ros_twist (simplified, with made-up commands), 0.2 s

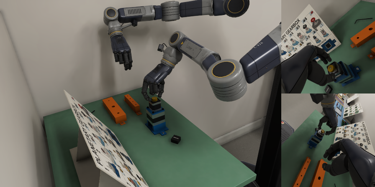R 589 -227 237, 0 0 -100, -19 98 0, 14, tips 15 32 124, 23 61 126, 6 61 125, -10 40 66, -22 39 60. L 507 -47 159, 4 3 -100, -96 -27 -4, 35, tips 15 -22 124, 23 -72 125, 6 -72 126, -10 -40 66, -21 -39 59. Base. Camera 667 742 607, -12 -87 -47, -98 18 -9

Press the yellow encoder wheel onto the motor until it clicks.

right_twist: {linear: {x: 0.000, y: 0.000, z: 0.000}, angular: {x: 0.00, y: 0.00, z: 0.00}}
right_gripper: {position: 0.014}
right_thumb: {thumb_x: 0.000, thumb_y: 0.000, thumb_z: 0.000}
right_index: {index_x: 0.000, index_y: 0.000, index_z: 0.000}
right_middle: {middle_x: 0.000, middle_y: 0.000, middle_z: 0.000}
right_ring: {ring_x: 0.000, ring_y: 0.000, ring_z: 0.000}
right_little: {little_x: 0.000, little_y: 0.000, little_z: 0.000}
left_twist: {linear: {x: -0.001, y: -0.003, z: -0.015}, angular: {x: 0.00, y: 0.00, z: 0.00}}
left_gripper: {position: 0.035}
left_thumb: {thumb_x: 0.000, thumb_y: 0.000, thumb_z: 0.000}
left_index: {index_x: 0.000, index_y: 0.000, index_z: 0.000}
left_middle: {middle_x: 0.000, middle_y: 0.000, middle_z: 0.000}
left_ring: {ring_x: 0.000, ring_y: 0.000, ring_z: 0.000}
left_little: {little_x: 0.000, little_y: 0.000, little_z: 0.000}
cmd_vel: {linear: {x: 0.000, y: 0.000}, angular: {z: 0.00}}
